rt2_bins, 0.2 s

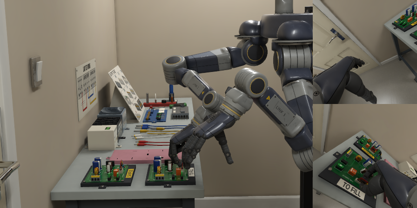R 405 33 839, 2 -2 -100, 99 -16 2, 7, tips 15 33 124, 18 54 124, 7 55 124, -10 43 56, -22 42 51. L 401 431 956, 0 0 -100, -100 0 0, 96, tips 15 12 123, 21 -106 124, 4 -106 125, -13 -107 122, -28 -104 102. Base. Camera 692 1740 1339, -12 -98 -17, -99 13 -3

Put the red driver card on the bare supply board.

0 127 128 129 128 128 128 229 128 130 128 130 129 129 128 129 129 128 127 132 128 128 131 128 128 128 128 128 128 0 128 128 128 128 128 128 128 128 128 128 128 128 128 128 128 128 128 128
